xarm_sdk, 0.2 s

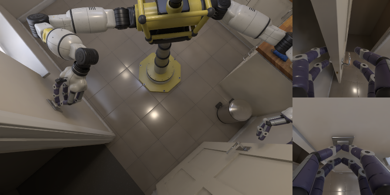R 588 -732 1242, 45 -64 -62, -82 -58 1, 0, tips 29 -11 234, 29 12 234, -29 11 234, -29 -11 234. L 964 419 1224, 58 -62 -53, -73 -68 0, 99, tips 29 63 234, 29 -62 234, -29 -63 234, -29 62 235. Camera 870 -264 2232, -24 2 -97, 12 99 -1
right.set_servo_cartesian([587.9, -732.2, 1241.7, 179.4, -51.4, -54.3])
right.set_gripper_position(0)
right.move_thumb(29.3, -10.9, 234.1)
right.move_index(29.5, 11.7, 234.4)
right.move_middle(-29.5, 11.2, 234.5)
right.move_ring(-29.5, -11.5, 234.2)
left.set_servo_cartesian([963.7, 419.3, 1224.4, -179.6, -57.9, -47.6])
left.set_gripper_position(419)
left.move_thumb(29.5, 62.6, 234.4)
left.move_index(29.5, -62.4, 234.2)
left.move_middle(-29.5, -63.2, 234.4)
left.move_ring(-29.5, 62.1, 234.7)

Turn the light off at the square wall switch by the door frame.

right.set_servo_cartesian([591.9, -737.1, 1243.2, 179.8, -51.9, -54.3])
right.set_gripper_position(2)
right.move_thumb(29.3, -8.8, 233.2)
right.move_index(29.5, 8.9, 233.4)
right.move_middle(-29.5, 8.9, 233.5)
right.move_ring(-29.5, -7.8, 232.5)
left.set_servo_cartesian([939.6, 449.0, 1229.3, -180.1, -57.9, -47.5])
left.set_gripper_position(422)
left.move_thumb(29.5, 62.9, 234.4)
left.move_index(29.5, -62.9, 234.2)
left.move_middle(-29.5, -63.3, 234.4)
left.move_ring(-29.5, 62.6, 234.7)
